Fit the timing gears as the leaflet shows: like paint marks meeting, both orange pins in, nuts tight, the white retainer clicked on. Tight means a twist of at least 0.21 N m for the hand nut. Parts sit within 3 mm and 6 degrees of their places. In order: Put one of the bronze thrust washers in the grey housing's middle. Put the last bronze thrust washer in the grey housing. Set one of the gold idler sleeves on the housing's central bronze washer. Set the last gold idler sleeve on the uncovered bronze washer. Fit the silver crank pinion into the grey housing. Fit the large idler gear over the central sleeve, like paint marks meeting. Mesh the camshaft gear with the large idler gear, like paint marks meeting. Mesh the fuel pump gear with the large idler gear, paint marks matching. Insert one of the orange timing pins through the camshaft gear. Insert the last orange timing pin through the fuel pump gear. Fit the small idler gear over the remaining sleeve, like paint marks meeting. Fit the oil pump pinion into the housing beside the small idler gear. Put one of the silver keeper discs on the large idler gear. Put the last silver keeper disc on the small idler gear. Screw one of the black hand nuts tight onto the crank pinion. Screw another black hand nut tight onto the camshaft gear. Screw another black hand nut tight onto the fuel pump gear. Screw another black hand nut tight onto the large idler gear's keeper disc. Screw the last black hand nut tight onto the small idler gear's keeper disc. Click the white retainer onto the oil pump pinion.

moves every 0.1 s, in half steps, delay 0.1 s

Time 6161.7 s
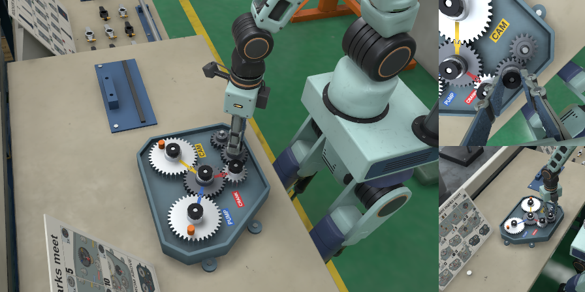C549 R524680410499600500528500596031e569535418

hold
hold
R499500498500546500500
R499500498500592500500
R499500498500608500500
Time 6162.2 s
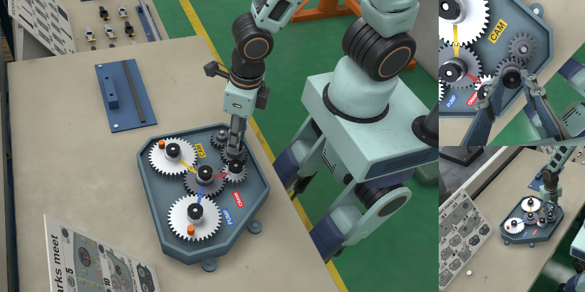C549 R524680410499600500541500591031e569535418

R499500498500610500500
R499500498500610500500
R499500498500610500500
R499500498501608502500e505500484
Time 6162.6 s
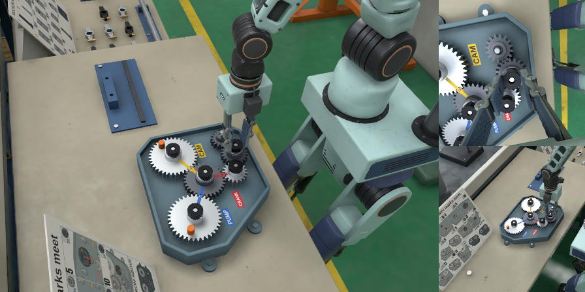C549 R524680410500600500595500531031e569535416

R499500498501608502500
R499500498500610503500
R500500500500610503500
R499500498500608503500
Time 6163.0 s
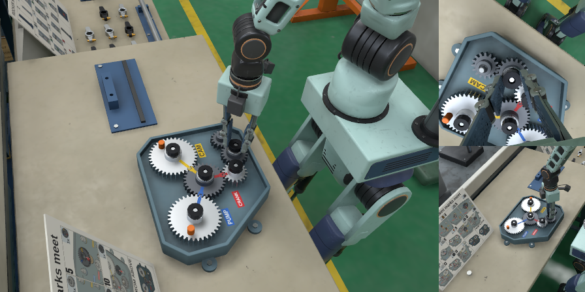C549 R524680410500600500588500452031e569535413

R499500498501608502500
R499500498501608502500e505502479
R500500500501610502500
R500500500501608502500
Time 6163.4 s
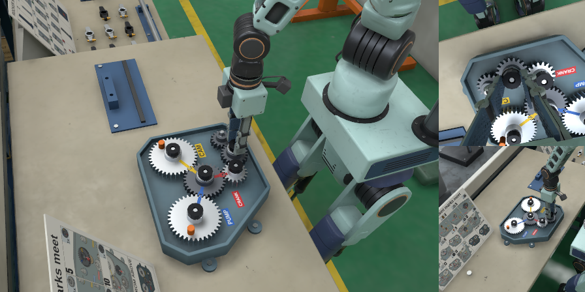C549 R524680410500600500524500403031e570535410

R498500501501608502500
R498498501501610502500e507504472
R498498501501608502500
R498498501501608502500
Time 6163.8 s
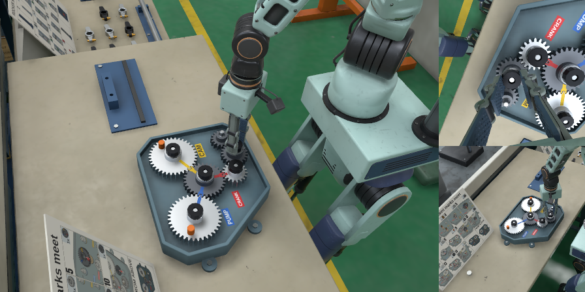C549 R524680410500600500444500417031e571536405

R498498501501610502500
R498498501501608502500
R498498501501610502500e514514452
R498498501501610502500
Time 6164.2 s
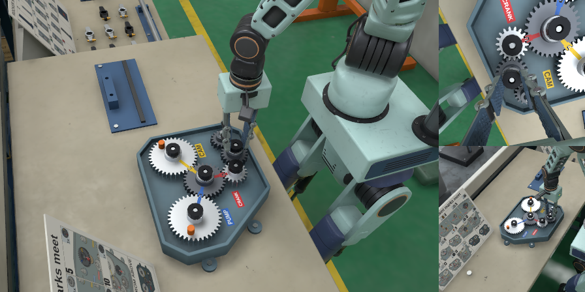C549 R524680410500600500401500484031e572538399

R498498501501606502500
R498498501501608502500
R498498501501600502500
R498498501501562502500
